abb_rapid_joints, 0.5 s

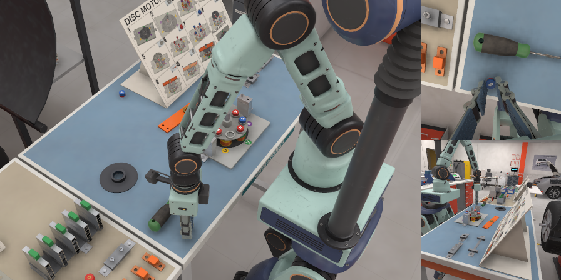R joints -58 22 -8 137 9 21 13, 238 250 29, 0 0 -100, 48 -88 0, 20. Torso joints 388. Base. Camera -149 731 1039, 37 -55 -75, -82 -57 1
MoveAbsJ [-57.9,22.4,-8.4,136.8,8.7,21.1,13.4], vmax, fine, tool0;
g_MoveTo 19.6;
Set_torso [388.3];
Set_base [0.0,0.0,0.0];

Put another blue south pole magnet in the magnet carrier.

g_MoveTo 10.6;
Set_base [-0.1,-0.2,0.0];
